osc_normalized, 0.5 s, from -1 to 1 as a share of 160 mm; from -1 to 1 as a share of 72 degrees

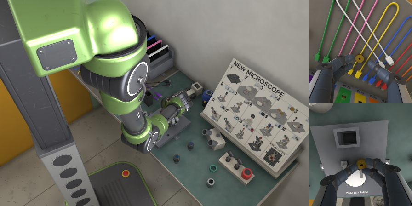R 390 52 767, 0 0 -100, 26 -97 0, 11, tips 0 -14 144, 12 18 146, -12 10 145. L 254 641 770, 0 0 -100, -60 80 0, 33, tips 0 26 146, 12 -24 146, -12 -25 147. Base. Camera -59 -692 1991, 28 56 -78, 89 -45 0

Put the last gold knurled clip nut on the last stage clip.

[-0.023, 0.000, 0.002, -0.002, 0.003, 0.003, 1.00, 0.000, -0.140, 0.069, 0.000, 0.144, 0.057, 0.000, 0.065, 0.023, 0.006, 0.006, -0.118, 0.000, 0.000, 0.000, 0.47, 0.000, 0.000, 0.000, 0.000, 0.000, 0.000, 0.000, 0.000, 0.000, 0.000, 0.000, 0.000]
